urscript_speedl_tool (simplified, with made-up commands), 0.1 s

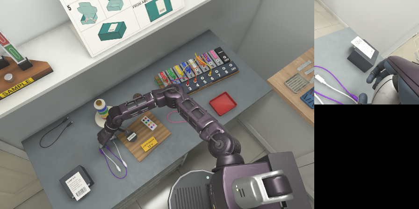R -252 1090 300, 4 100 -4, -78 0 -63, 12, tips 15 22 90, 14 57 91, 6 37 62, -8 34 55, -18 32 50. Base. Camera 1261, -2 91 42, 100 2 0

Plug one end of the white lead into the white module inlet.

speedl(in_tool([0.059, 0.081, 0.272, -0.01, 0.69, 0.08]), a=5)
rq_move(217)
set_thumb([0.000, 0.000, 0.000])
set_index([0.000, 0.000, 0.000])
set_middle([0.000, 0.000, 0.000])
set_ring([0.000, 0.000, 0.000])
set_little([0.000, 0.000, 0.000])
set_base([0.000, 0.000, 0.00])
